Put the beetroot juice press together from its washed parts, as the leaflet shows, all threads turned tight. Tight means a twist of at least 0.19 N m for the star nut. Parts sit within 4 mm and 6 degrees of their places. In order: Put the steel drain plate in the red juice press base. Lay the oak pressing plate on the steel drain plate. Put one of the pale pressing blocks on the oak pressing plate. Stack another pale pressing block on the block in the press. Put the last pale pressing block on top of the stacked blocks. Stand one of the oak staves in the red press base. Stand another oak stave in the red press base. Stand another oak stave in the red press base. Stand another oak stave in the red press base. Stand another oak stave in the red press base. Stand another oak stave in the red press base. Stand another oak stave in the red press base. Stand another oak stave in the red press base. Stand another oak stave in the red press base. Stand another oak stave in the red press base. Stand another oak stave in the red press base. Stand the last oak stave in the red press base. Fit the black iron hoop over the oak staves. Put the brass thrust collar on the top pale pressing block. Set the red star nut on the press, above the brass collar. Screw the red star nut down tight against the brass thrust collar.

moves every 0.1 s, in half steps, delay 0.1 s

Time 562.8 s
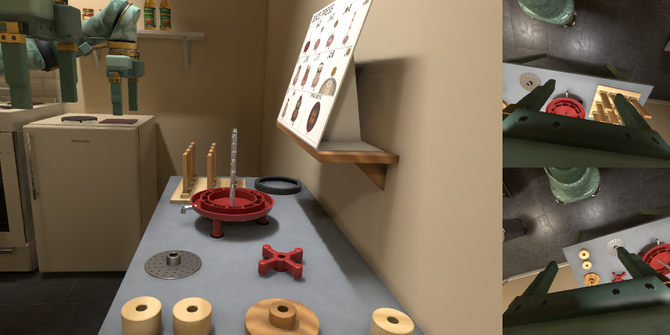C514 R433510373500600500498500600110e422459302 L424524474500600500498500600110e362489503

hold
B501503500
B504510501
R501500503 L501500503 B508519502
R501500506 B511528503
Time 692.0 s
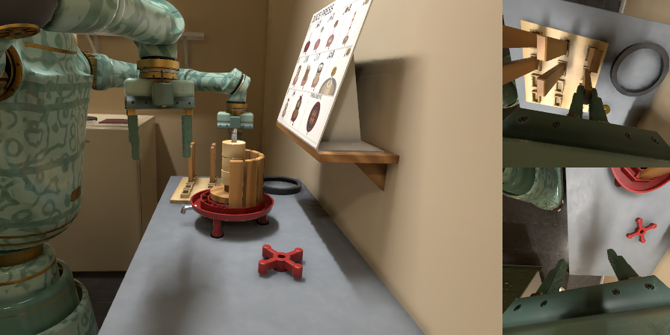C514 R463535403504599488592500538076e442480340 L490560533500600501600500503011e429503573

L498480499
L496470495500498500500
L494468484500494500500
L491468463500488500500
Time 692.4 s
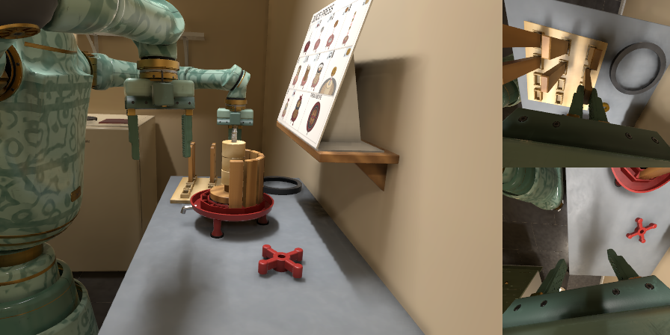C514 R463535403504599488592500538076e442480340 L489555532501600501600499505011e429500572

L484470438499478502500
L477472422499470502500
L475472411500468500500
L476470410500466500500
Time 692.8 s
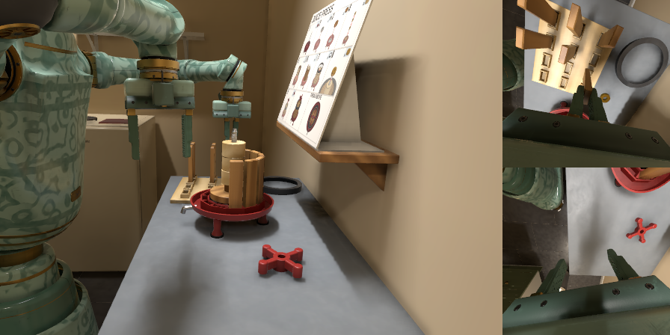C514 R463535403504599488592500538076e442480340 L486550521500600501598500520011e433496569

L476468410499466502500
L475468408499466502500
L474470410499466502500
L475470411499466502500
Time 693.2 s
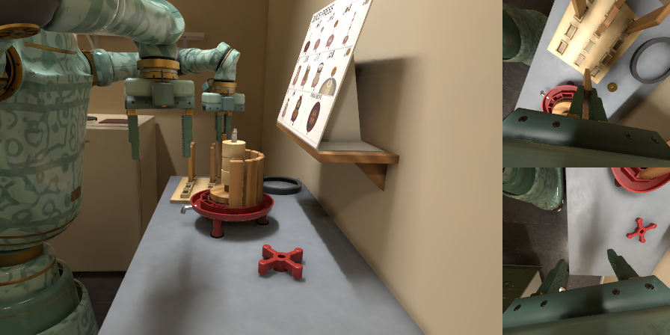C514 R463535403504599488592501538076e442480340 L481542498500600501588499548011e442485556

L476470410500466500500
L476470410500466500500
L476470410498466499500
L479472413497468501500
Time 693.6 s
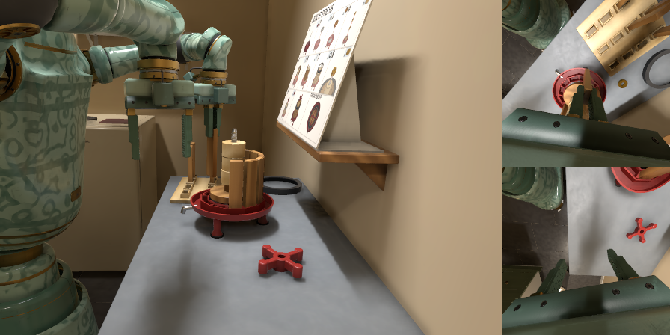C514 R463535403504599488592501538076e442480340 L476536478500600501572499569011e447475541

L481476417499468502500
L490482426500472500500
L503492435498476499500
L515508442498478499500
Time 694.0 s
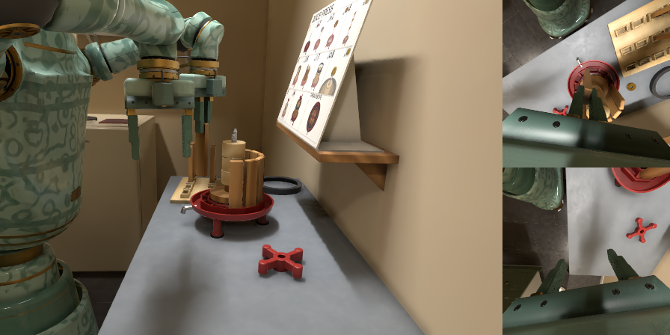C514 R463535403504599488592500538076e442480340 L473531460499600501555499584011e449470525

L525530449498478499500
L529544457498482499500
L531548468498486499500
L529542481498490499500
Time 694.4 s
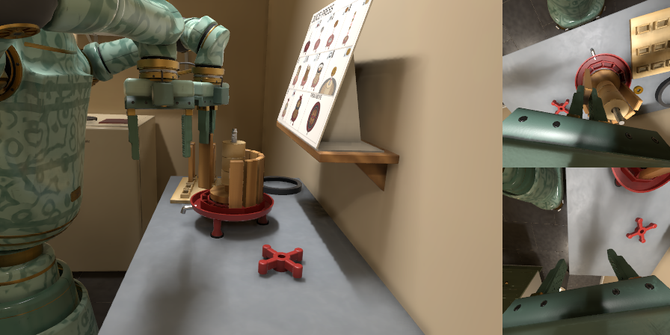C514 R463535403504599488592500538076e442480340 L479538449499600501541500591011e452475514

L528528495
L521514502
hold
hold
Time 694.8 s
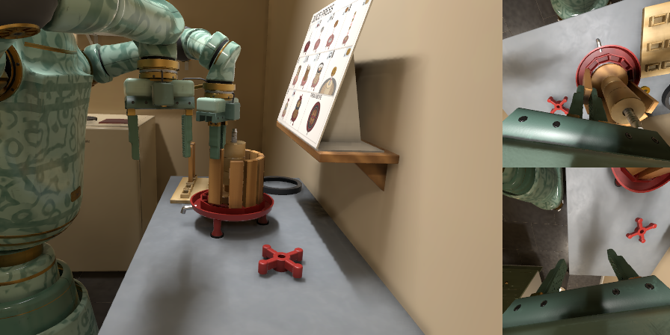C514 R463535403504599488592500538076e442480340 L484544448499600500538500593011e453479512

hold
L502498501
L508498503
L509500504
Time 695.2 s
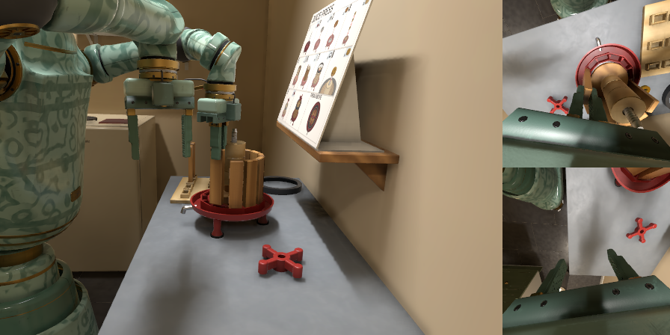C514 R463535403504599488592500538076e442480340 L484544448500600500538500592011e453479512

L508502503
L503506502
L500508500
L498510499
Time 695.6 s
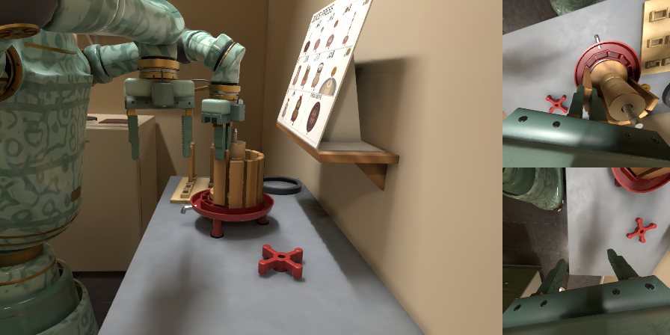C514 R463535403504599488592500538076e442480340 L486545448499600500538500592011e453480512

L500510500
L500510500
L499510502
L497510501
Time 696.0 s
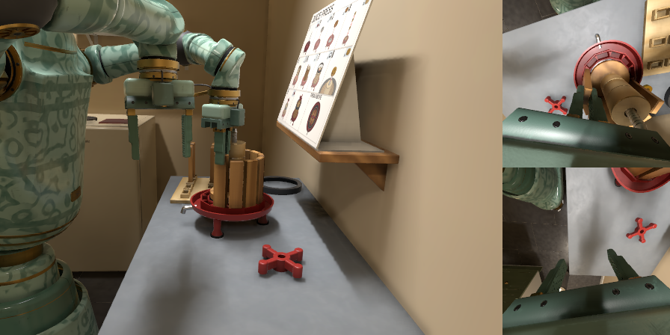C514 R463535403504599488592500538076e442480340 L486547448499600500538500592011e453482512

L499510502
L500510500
L500510500
L499508502
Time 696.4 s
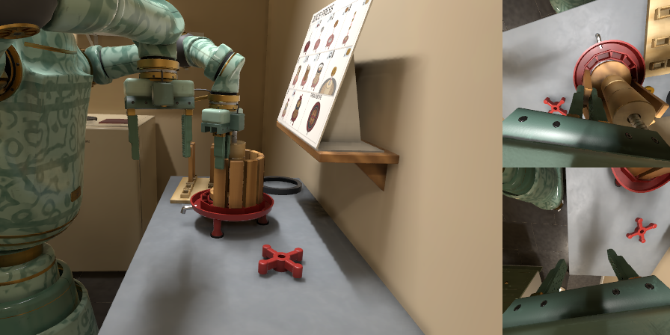C514 R463535403504599488592500538076e442480340 L486550448499600500538500592011e454483512

L500498500
L500498500
hold
hold
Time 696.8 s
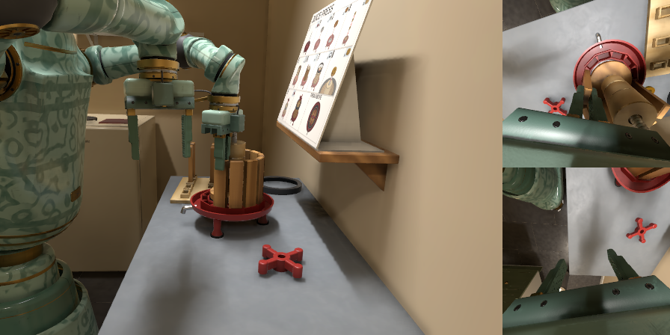C514 R463535403504599488592500538076e442480340 L486550448499600500538500592011e454483511

hold
hold
L499500502500500500521
hold
hold
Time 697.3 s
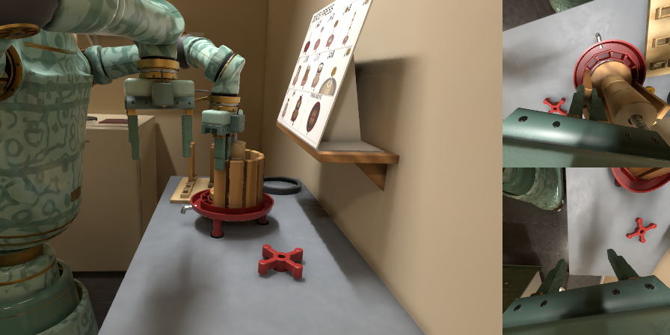C514 R463535403504599488592500538076e442480340 L486550448499600500538500592028e454483512

hold
L498496499
L498486499
L497476501
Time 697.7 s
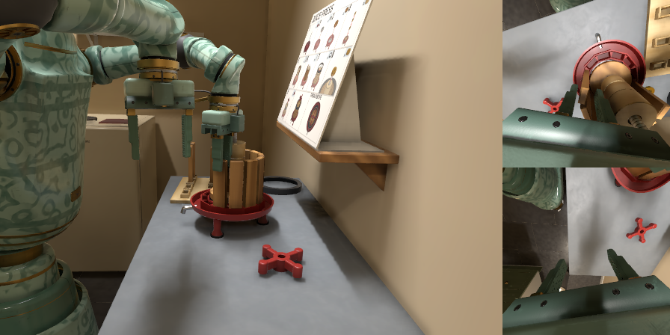C514 R463535403504599488592500538076e442480340 L486550448499600500538500592032e454483512

L493466503
L484462506500502500500
L461472515500508500500
L438490524502512501500
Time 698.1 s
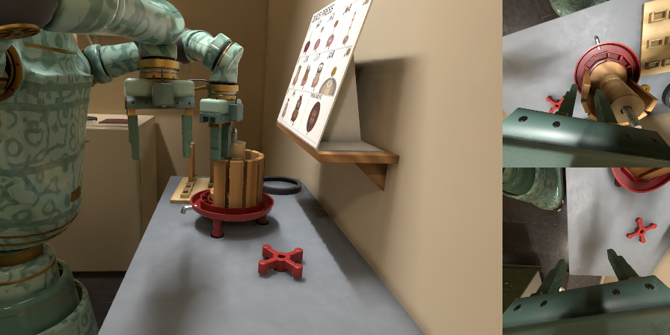C514 R463535403504599488592500538076e442480340 L484543449500600500539500592032e453479513

L421498531502516501500
L411498536500518500500
L406500540500520500500
L409502545502524501500
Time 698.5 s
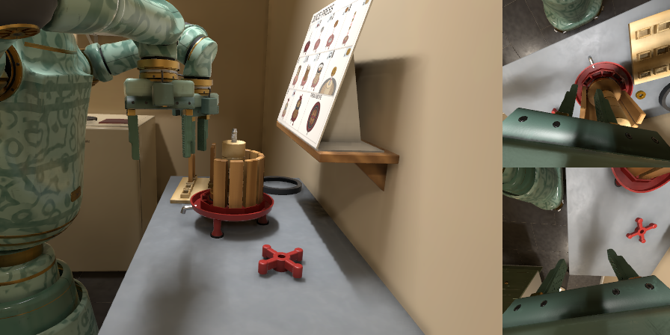C514 R463535403504599488592500538076e442480340 L466542456501600500551500586032e450473527

L427504559501528503500
L444506576501532503500
L471508586502532501500
L499510591502534501500
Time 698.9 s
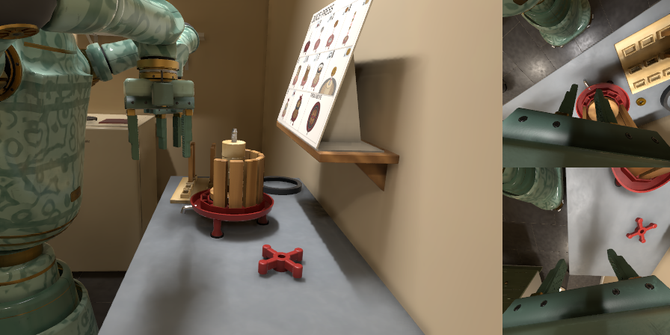C514 R463535403504599488592500538076e442480340 L452543468500600500566500575032e447473538

L518512592502534501500
L530512595502534501500
L535512596502534501500
L537512595500532500500
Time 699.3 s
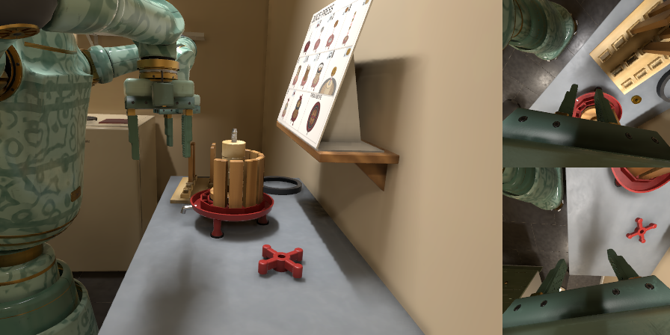C514 R463535403504599488592500538076e442480340 L455545488500600500583500555032e439480558

L537512595501532498500
L535514596501534498500
L536514594503534499500
L536512594503532499500
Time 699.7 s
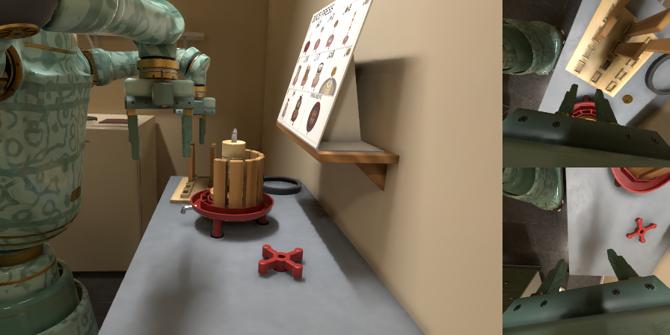C514 R463535403504599488592500538076e442480340 L462548509500600499595500533032e428488573

L535510588501530498500
L532510582501528498500
L524508562501522498500
L513506538501512498500
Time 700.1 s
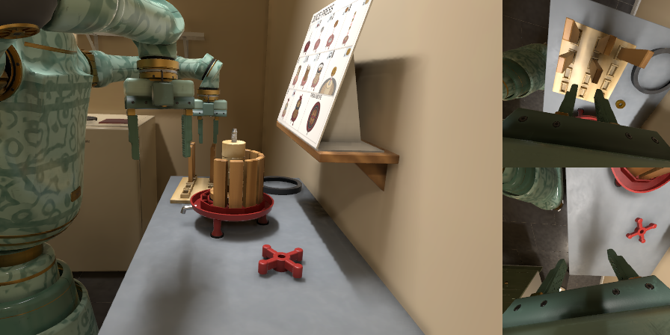C514 R463535403504599488592500538076e442480340 L471551530500600500600500508032e418495581

L507502519501506498500
hold
L500498500502500501500
L498498499
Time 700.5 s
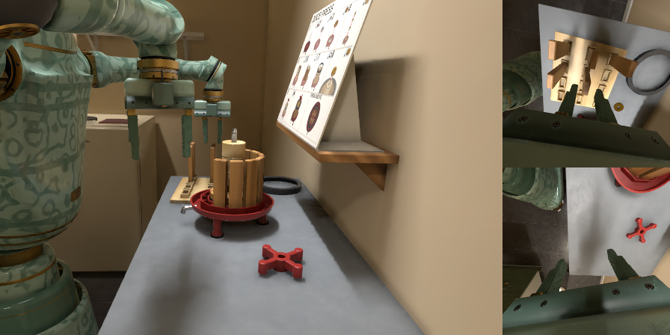C514 R463535403504599488592500538076e442480340 L472551534501600500600499503032e417495581

L498500499
hold
hold
L499506497
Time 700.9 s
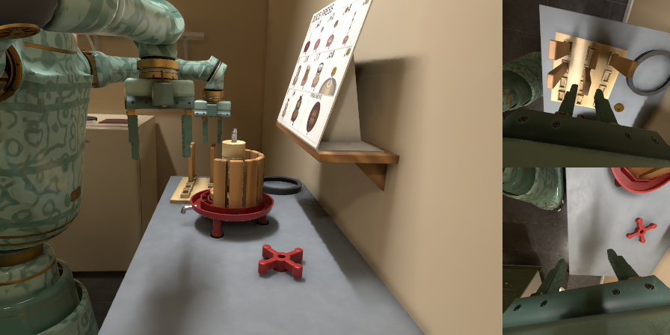C514 R463535403504599488592500538076e442480340 L472551534500600500600500503032e418495581

L499516497
L501526498
L501532498498500499500
L499528497
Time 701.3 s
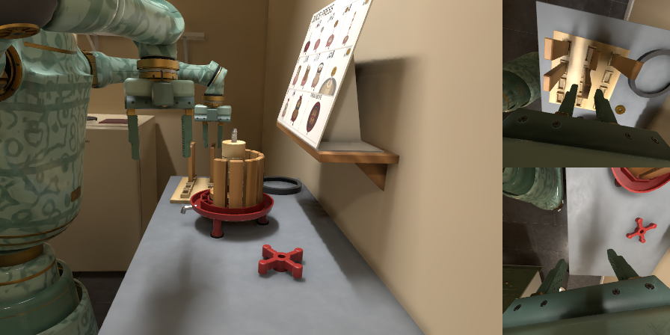C514 R463535403504599488592500538076e442480340 L472557533500600500600500503032e418498581

L498520499
L499510502
L499502502
hold
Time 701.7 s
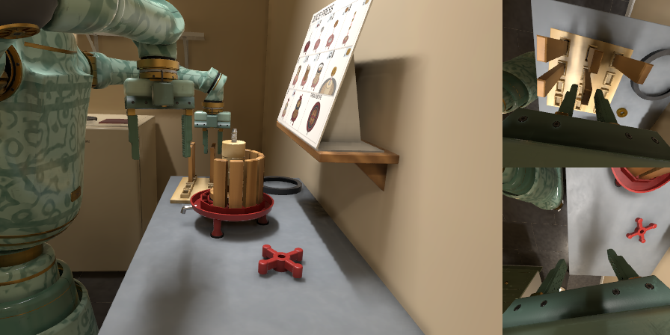C514 R463535403504599488592500538076e442480340 L472560533501600500600499503032e418499581

L498498499500500500468
hold
hold
hold
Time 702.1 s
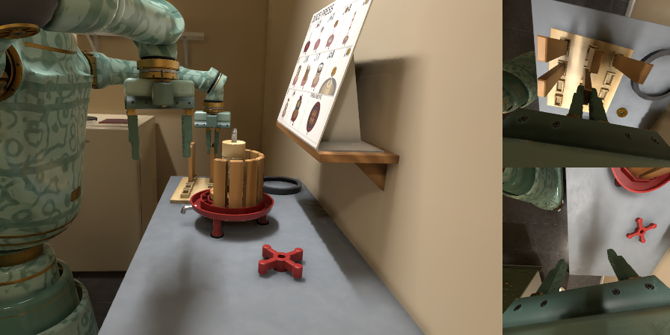C514 R463535403504599488592500538076e442480340 L472560533500600500600500503011e418499581

L500496500
L500486500
L499474497
L497466486500498500500
L494466469500492500500
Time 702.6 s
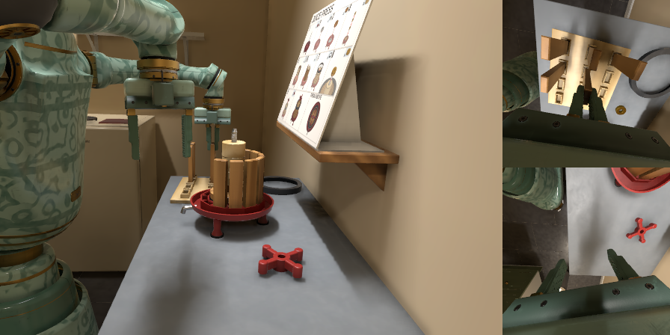C514 R463535403504599488592500538076e442480340 L472555532501600500600499504011e418497581

L491466441502486501500
L490468418499482502500
L488466407499480502500
L487466405500478500500
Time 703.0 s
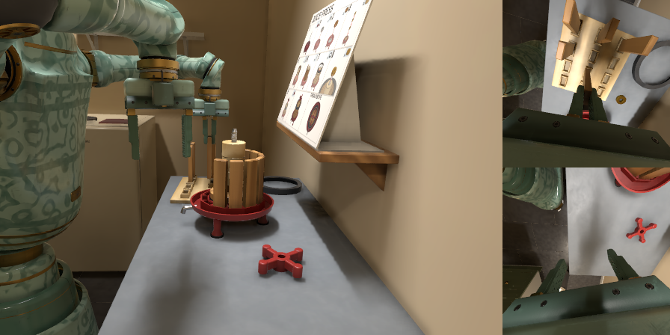C514 R463535403504599488592500538076e442480340 L470549518500600500599500515011e424493576

L486466402500476500500
L488466400499478502500
L488466400499478502500
L489470401498476499500
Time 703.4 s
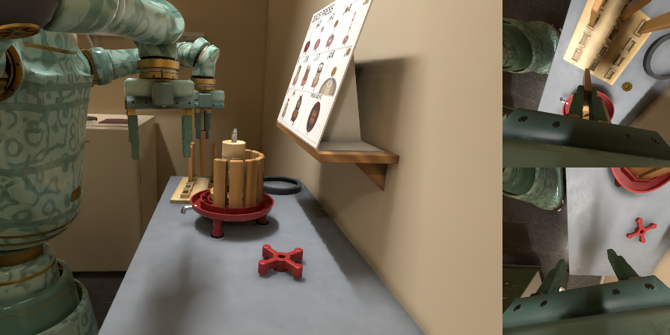C514 R463535403504599488592501538076e442480340 L468540494500600501594500534011e439481559

L496476398498476499500
L503486398497478501500
L513498398497478501500
L519510400498476499500
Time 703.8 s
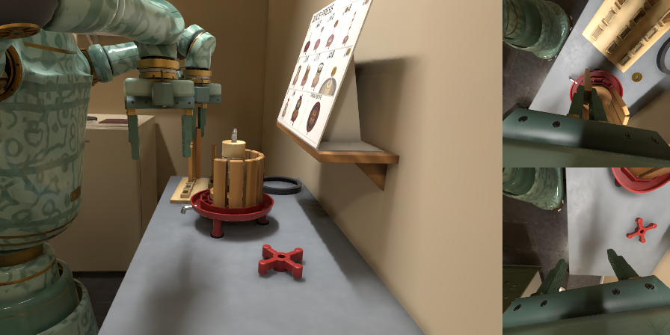C514 R463535403504599488592500538076e442480340 L469537471500600500586500551011e447475539

L529520411498480499500
L533526426498484499500
L531524453498490499500
L526518476
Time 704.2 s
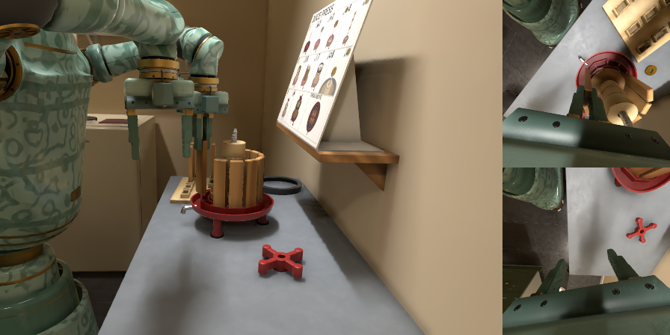C514 R463535403504599488592500538076e442480340 L475542455500600501579500561011e452478522

L514510493
hold
hold
hold
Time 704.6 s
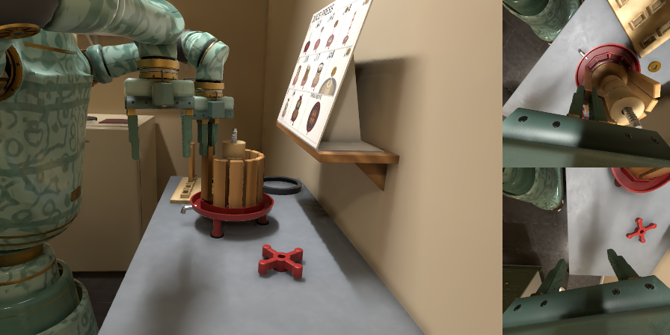C514 R463535403504599488592500538076e442480340 L477544454500600500579500561011e453479521

L503500499
L507502497
L508502496
L506504499
L502508501
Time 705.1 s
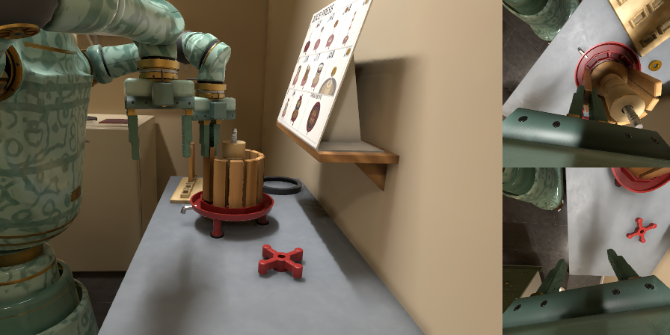C514 R463535403504599488592500538076e442480340 L479544453500600500579500561011e453480520

L500510500
L498508499
L498508499
L499510502
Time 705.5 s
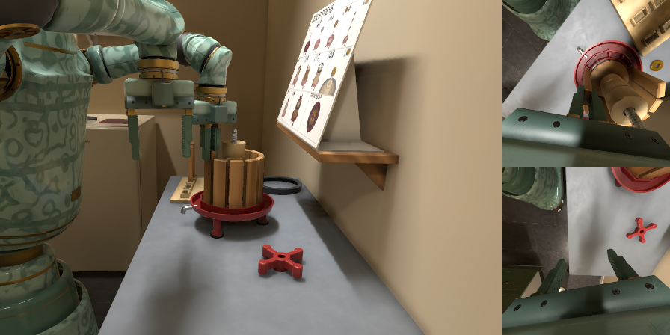C514 R463535403504599488592500538076e442480340 L479546453500600500579500561011e453481520

L499510502
L500510500
L500510500
L498510499
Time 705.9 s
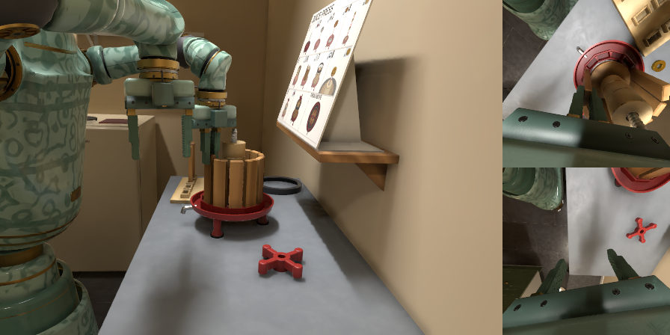C514 R463535403504599488592500538076e442480340 L479549453500600500579500561011e454483520

L498510499
L499506502
L500498500
L500498500
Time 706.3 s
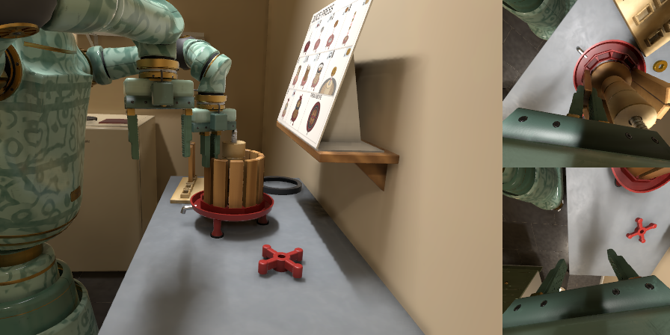C514 R463535403504599488592500538076e442480340 L479550453500600500579500561011e454484520

hold
hold
hold
hold
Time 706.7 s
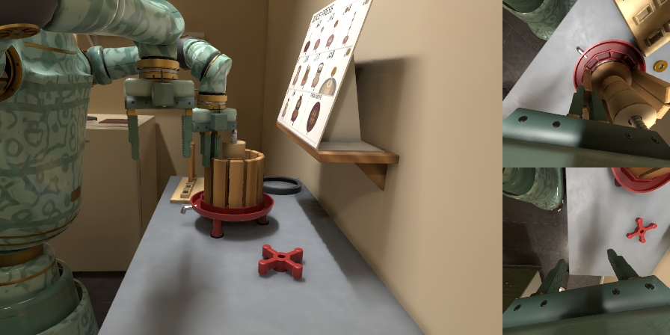C514 R463535403504599488592500538076e442480340 L479550453500600500579500561011e454484520

L499500502500500500521
hold
hold
hold
L498494499
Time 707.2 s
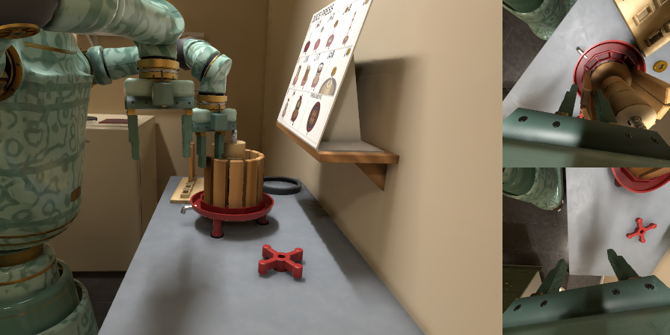C514 R463535403504599488592500538076e442480340 L479550454500600500579500561032e454484520

L498482499
L497470501
L491460506
L479458517500504500500
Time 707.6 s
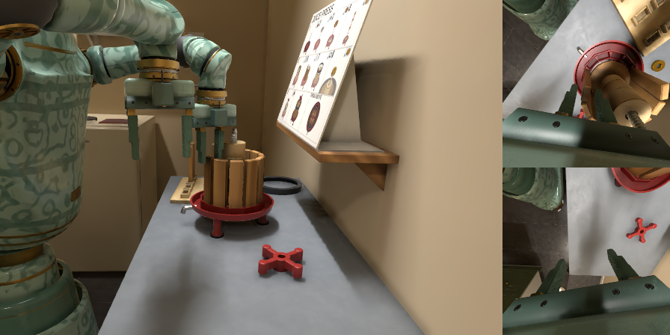C514 R463535403504599488592500538076e442480340 L478546454500600500579500561032e453480521

L459466533500510500500
L443474549500514500500
L438480564500518500500
L440486575502520501500
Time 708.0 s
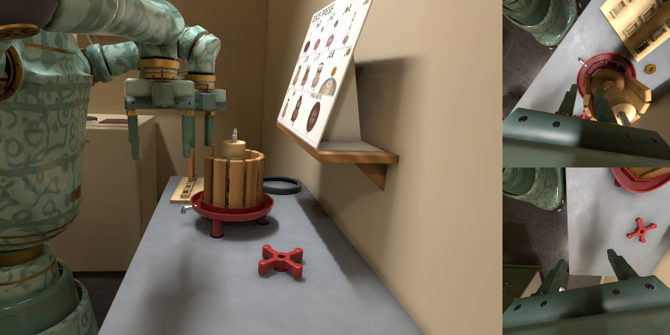C514 R463535403504599488592500538076e442480340 L469538462501600500584500555032e449475534

L448494585502520501500
L459504590502520501503
L473512595502522501500
L484518595502522501500
